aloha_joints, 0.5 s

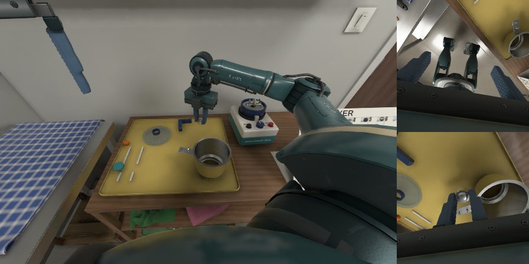R joints 78 59 -71 98 -95 100 -82, 472 -320 961, 0 0 -100, -87 -49 0, 23. L joints 141 19 -100 91 138 -97 71, 351 33 1225, 0 0 -100, 0 -100 0, 110. Torso joints 375. Base. Head -35 42. Camera 98 -48 1310, 61 -43 -67, -57 -82 0
[2.463, 0.323, -1.748, 1.582, 2.413, -1.694, 1.237, 1.00, 1.360, 1.026, -1.231, 1.705, -1.655, 1.740, -1.430, 0.21, 0.375, 0.000, 0.000, 0.000, -0.609, 0.733]

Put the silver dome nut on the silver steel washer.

[2.463, 0.323, -1.749, 1.583, 2.413, -1.694, 1.237, 1.00, 1.383, 1.230, -1.178, 1.501, -1.645, 1.781, -1.842, 0.13, 0.375, 0.000, 0.000, 0.000, -0.609, 0.733]
